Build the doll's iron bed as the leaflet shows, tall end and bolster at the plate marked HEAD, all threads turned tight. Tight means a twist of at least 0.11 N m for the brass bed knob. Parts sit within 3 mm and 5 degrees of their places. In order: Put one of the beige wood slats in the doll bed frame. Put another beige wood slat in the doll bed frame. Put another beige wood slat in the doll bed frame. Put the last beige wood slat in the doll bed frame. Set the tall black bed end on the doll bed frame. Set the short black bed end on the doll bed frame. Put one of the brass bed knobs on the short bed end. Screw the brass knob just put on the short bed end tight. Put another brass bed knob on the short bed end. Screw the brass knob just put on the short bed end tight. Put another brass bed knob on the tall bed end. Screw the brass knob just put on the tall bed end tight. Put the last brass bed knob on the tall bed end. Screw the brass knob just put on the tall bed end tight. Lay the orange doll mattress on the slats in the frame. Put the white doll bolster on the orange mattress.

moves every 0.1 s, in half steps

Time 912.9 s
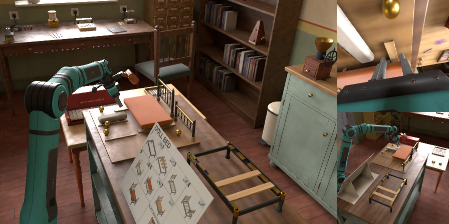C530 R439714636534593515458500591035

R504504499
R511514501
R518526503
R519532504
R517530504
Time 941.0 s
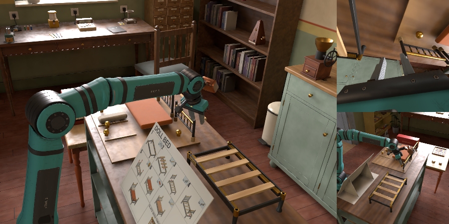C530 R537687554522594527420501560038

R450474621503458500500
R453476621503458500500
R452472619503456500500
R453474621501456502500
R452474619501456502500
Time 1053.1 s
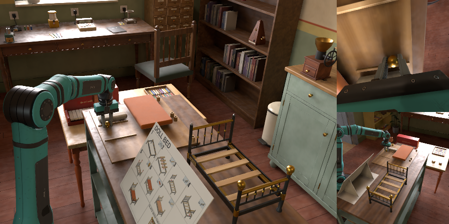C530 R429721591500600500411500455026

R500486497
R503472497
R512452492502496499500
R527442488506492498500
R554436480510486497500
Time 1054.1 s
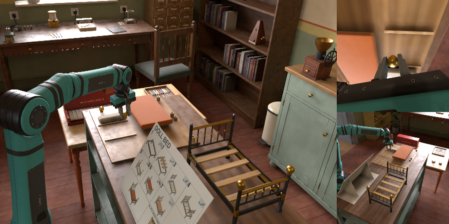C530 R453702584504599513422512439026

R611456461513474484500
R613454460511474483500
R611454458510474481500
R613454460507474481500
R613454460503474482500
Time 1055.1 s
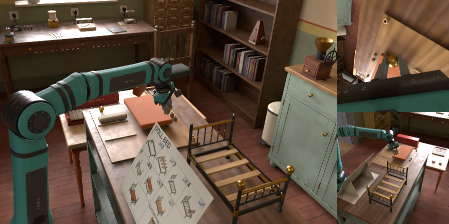C530 R507681566519595525460531414026

R610456457487476490500
R609456455485476494500
R609456455485476497500
R609458455482474500500
R609458455481474503500
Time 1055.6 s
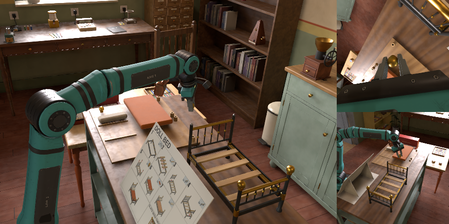C530 R532672556517597517479521404026

R608458454480474504500
R606458455480476507500
R606458455481474508500
R606460455483474511500
R606464455485474513500
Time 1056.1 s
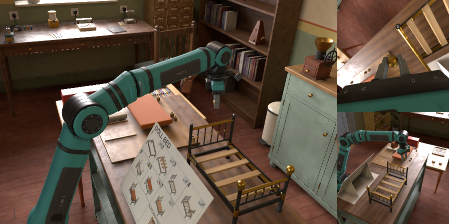C530 R557662546508599507499507400026

R600474457486476512500
R588486462488478510500
R563502473491484508500
R537512485494490505500
R513512494
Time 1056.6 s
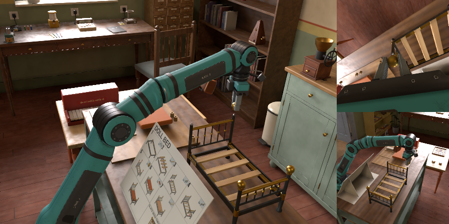C530 R573661540500600500513500401026

R502504499
hold
hold
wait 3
R496498501
hold
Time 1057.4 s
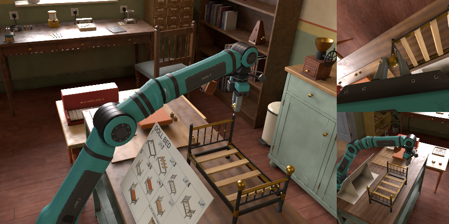C530 R573662540500600500513500401026

hold
hold
R499500498
R497504500
R497510500
R496514498
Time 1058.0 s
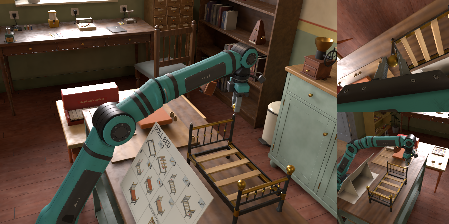C530 R573664540500600500513500401026

R496518498
R497516500
R497514500
R497512500
R499508498
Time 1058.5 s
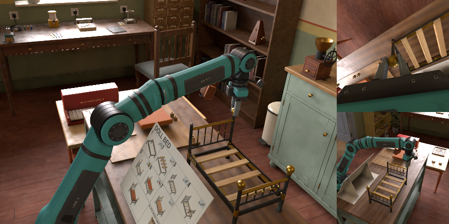C530 R573668540500600500513500401026

hold
hold
R497502500500526500500
R497502500500554500500
R498502501500586500500
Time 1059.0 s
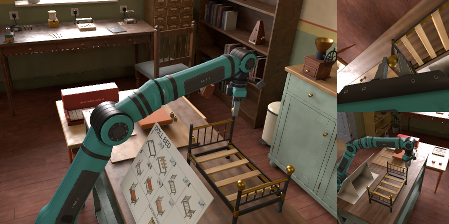C530 R573668540500600500492500400026

R497502500501606502500
R500500500503618500500
R500500500503620500500
R498500501502622499500
R497500500500622500500
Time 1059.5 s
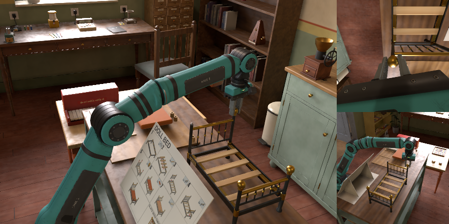C530 R572668540500600500415500447026

R497500500502622499500
R500500500502622499500
R500500500502622499500
R500500500500620500500
R498500501502620499500
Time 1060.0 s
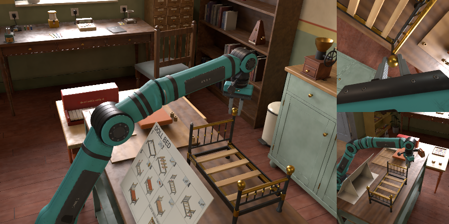C530 R573668540499600500408499539026

R498500501502622499500
R498500501500622497500
R500500500500622500500
R500500500500620500500
R500500500500620500500
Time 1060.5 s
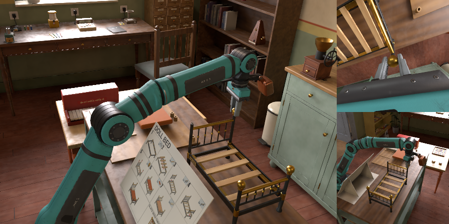C530 R573668540499600500480500598026

R497500500499620498500
R497500500499622498500
R499500498500622500500
R500500500500622500500
R500500500500620500500
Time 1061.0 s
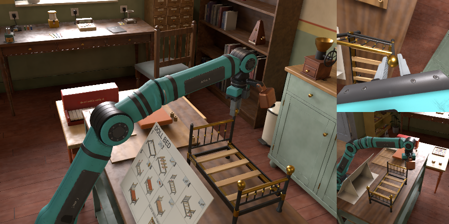C530 R572668540500600500570500572026

R498500501500620500500
R498500501500622500500
R500500500500622500500
R500500500500622500500
R499500498500618500500
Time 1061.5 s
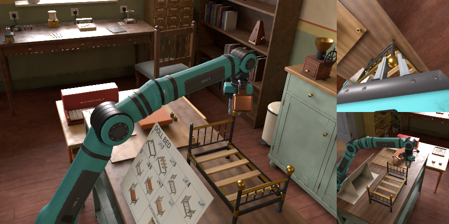C530 R573668540500600500600500493026

R499500498500604500500
R499500498500584500500
R497500500502550499500
R497500500502522499500
hold
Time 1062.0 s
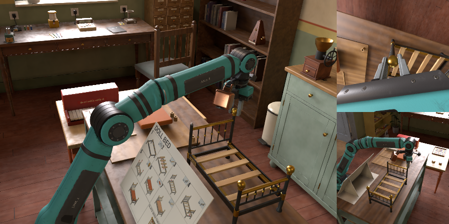C530 R573668540500600500579500439026

hold
R499500498500500500500
R499500498500500500510
hold
hold
hold
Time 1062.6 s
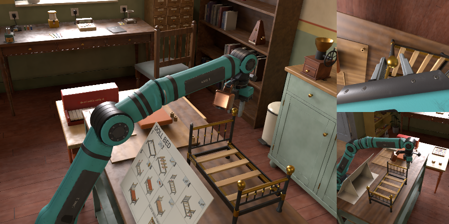C530 R573669540500600500579500439036

R497496500500496500500
R497496500500474500500
R497498500500446500500
R497498500500414500500
R497498500500392500500
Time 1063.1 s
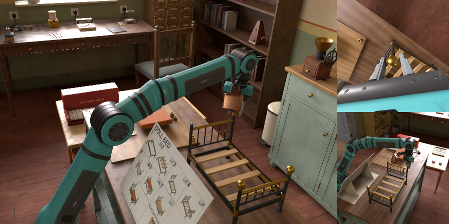C530 R573669540500600500596500473036

R497496500499380498500
R499496498499378498500
R497496500500378497500
R497498500502378499500
R497498500500378500500
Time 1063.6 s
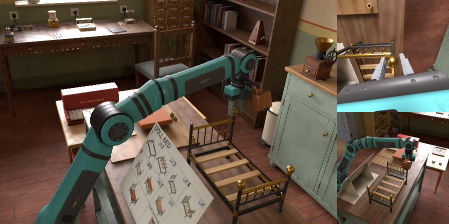C530 R573668540500600500576500565036

R499498498500378500500
R499498498500378500500
R497496497502376499500
R496496498502376499500
R497496500502378499500
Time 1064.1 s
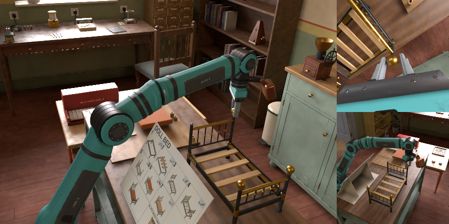C530 R573668540500600500488500599036

R497498500500378500500
R499498498500378500500
R499498498500378500500
R497496500502378499500
R497496500502376499500
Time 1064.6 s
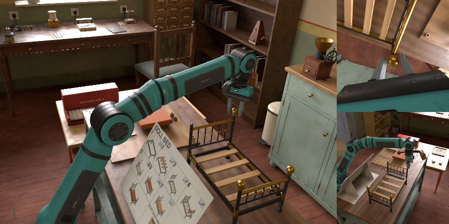C530 R573668540500600500411500545036

R497496500500376500500
R499498498500378500500
R499500498498378501500
R499498498500378500500
R497498500500380500500
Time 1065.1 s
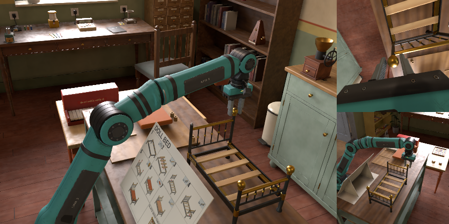C530 R573668540501600500413501451036

R497498500500394500500
R497498500498416501500
R499496498498450501500
R500498500498478501500
hold
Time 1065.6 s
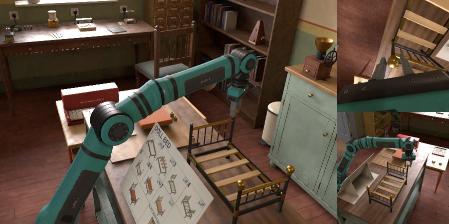C530 R573669540500600500447500415036

R497498500500500500500
hold
R496496498500500500464
hold
hold
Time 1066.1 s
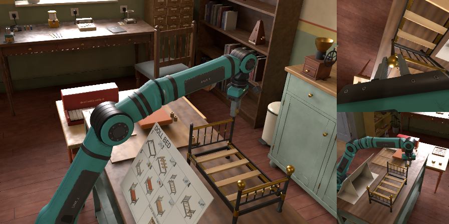C530 R573668540500600500447500415026

hold
R499498498500514500500
R499498498500540500500
R498498501500572500500
R498498501500598500500
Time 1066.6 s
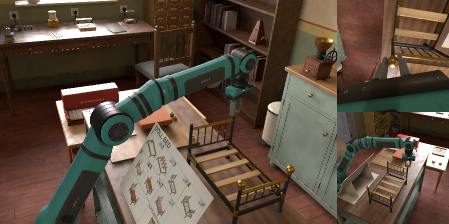C530 R573668540500600500424500435026

R498496501500614500500
R499496498502620499500
R499496498502622499500
R499496498502622499500
R497496500502622499500
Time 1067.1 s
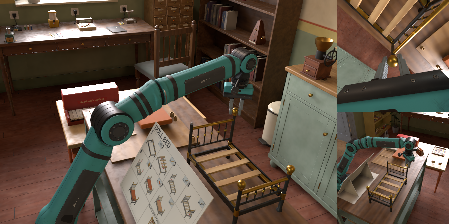C530 R573669540500600500403500525026

R497496500502622499500
R497496500502622499500
R498496501500624500500
R498496501500624500500
R498496501500622500500
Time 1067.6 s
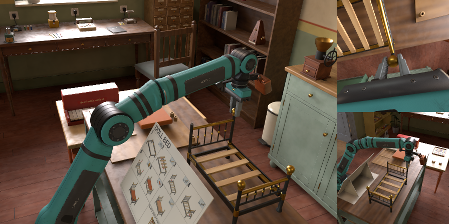C530 R573669540500600500468500595026

R497496500500622500500
R497496500500622500500
R497496500500624500500
R498496501500622500500
R498496501500622500500
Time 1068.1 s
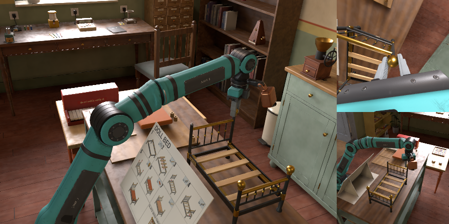C530 R572669540500600500561500580026

R498496501500622500500
R500496500500624500500
R500496500500624500500
R499496498500622500500
R497496500500622500500
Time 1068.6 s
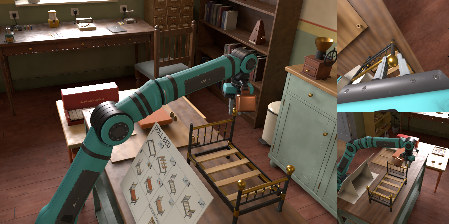C530 R573669540500600500600500503026

R497496500502614499500
R498496501500596500500
R499496498500568500500
R499496498500536500500
hold
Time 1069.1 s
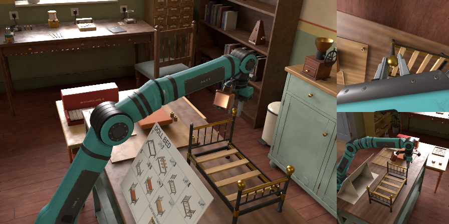C530 R573669540500600500579500439026

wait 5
R497494500
hold
hold
R499494498500500500510
hold
hold
hold
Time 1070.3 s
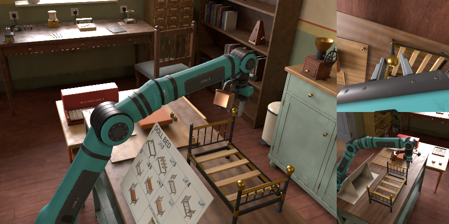C530 R573668540500600500579500439036

R497498500500486500500
R497496500500460500500
R497496500500430500500
R497498500500402500500
R499498498500386500500
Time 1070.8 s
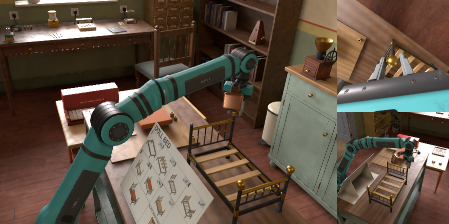C530 R573668540500600500596500473036

R499498498502380499500
R499496498502378499500
R497496500500378497500
R497496500499376498500
R497498500499376498500
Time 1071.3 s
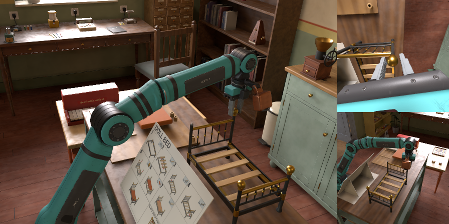C530 R573668540500600500576500565036

R497498500500378500500
R497498500502378499500
R497496500502378499500
R499496498502378499500
R499498498500378500500
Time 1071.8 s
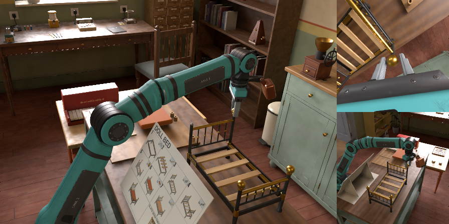C530 R573668540500600500498500600036

R499498498500378500500
R497498500500376500500
R497496500500376500500
R497496500500378500500
R499498498500378500500
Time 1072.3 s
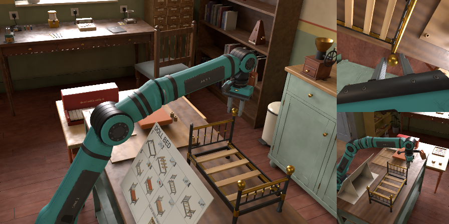C530 R573668540500600500415500553036

R499498498501378502500
R499498498501378502500
R497498500500378500500
R497498500500378500500
R496496498500386500500
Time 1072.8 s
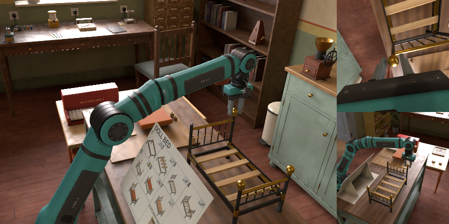C530 R573668540501600500413501451036

R499498498500402500500
R499498498500432500500
R497498500498464501500
hold
hold
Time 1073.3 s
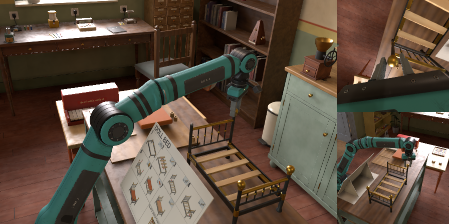C530 R573668540500600500447500415036

hold
R499496498500502500464
hold
hold
hold
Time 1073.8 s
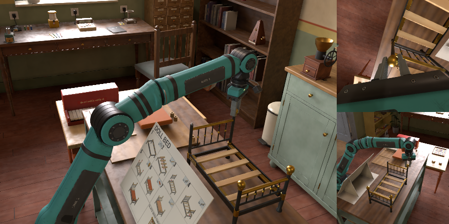C530 R573668540500600500446500416026

R497498500500504500500
R497498500500526500500
R497498500500554500500
R497498500500584500500
R497498500502606499500
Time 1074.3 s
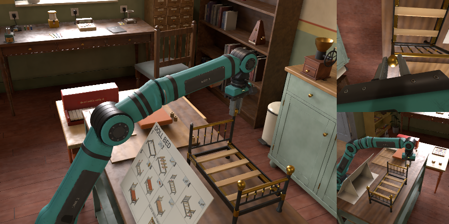C530 R573668540500600500419500442026

R497498500502618499500
R499498498500622500500
R499498498500622500500
R499498498500624500500
R497498500500624500500
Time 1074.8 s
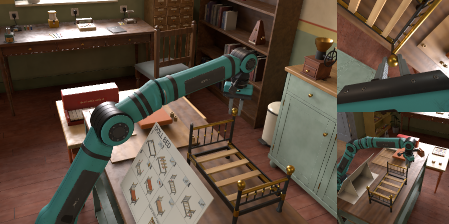C530 R573668540500600500406500535026

R497498500500622500500
R497496500500622500500
R497496500500622500500
R498496501500622500500
R498496501500622500500
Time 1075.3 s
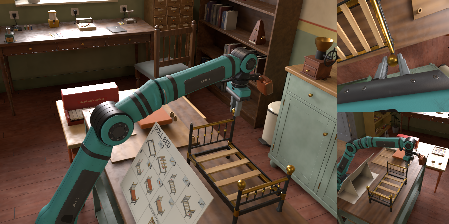C530 R573668540500600500477500597026

R498496501500624500500
R497496500500624500500
R497496500500622500500
R499496498500622500500
R499496498500622500500
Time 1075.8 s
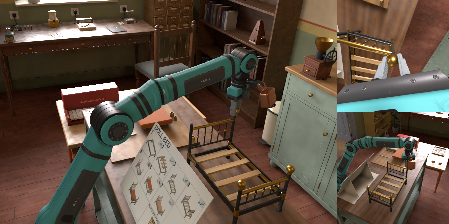C530 R572668540500600500561500580026

R499496498500624500500
R498496501500624500500
R498496501500622500500
R497496500500622500500
R497496500500620500500
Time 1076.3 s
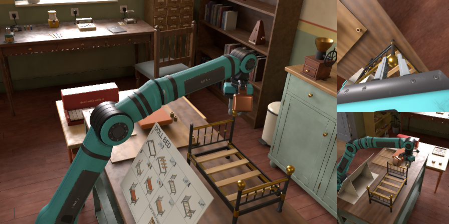C530 R573668540500600500599500484026

R499496498500606500500
R499496498500584500500
R499496498500550500500
R497496500500522500500
R497496500500506500500
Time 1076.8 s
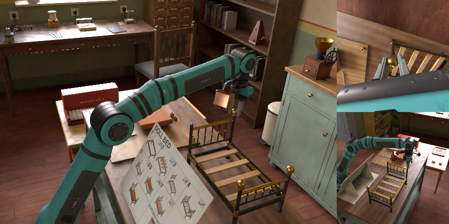C530 R573668540500600500580500440026

hold
hold
R497496500500500500510
hold
hold
hold
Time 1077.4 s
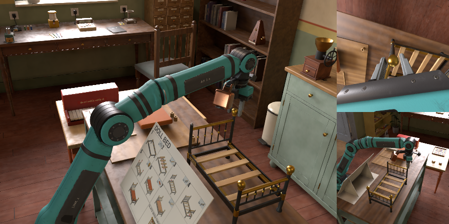C530 R572668540500600500579500439036

R499498498500496500500
R499498498500474500500
R499498498500446500500
R497498500500414500500
R497496500500392500500
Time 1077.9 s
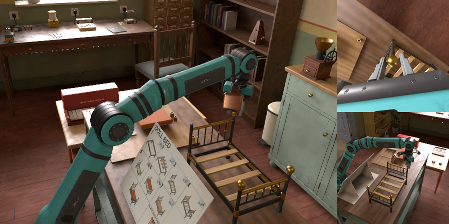C530 R573668540500600500594500465036

R497496500502382499500
R499496498502378499500
R499498498500378497500
R497498500499376498500
R497498500499378498500
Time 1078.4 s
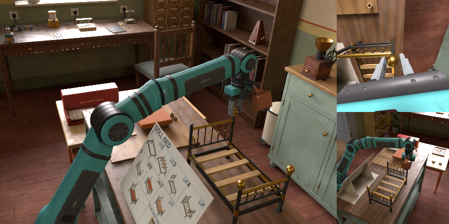C530 R573668540500600500582500557036

R497496500500378500500
R497496500502378499500
R497496500502376499500
R497498500502376499500
R499498498500378500500
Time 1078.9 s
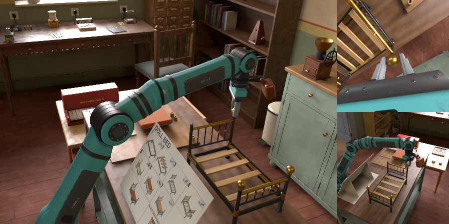C530 R573668540500600500488500599036

R499498498500378500500
R499498498500378500500
R497496500502378499500
R497496500500378500500
R497496500500378500500
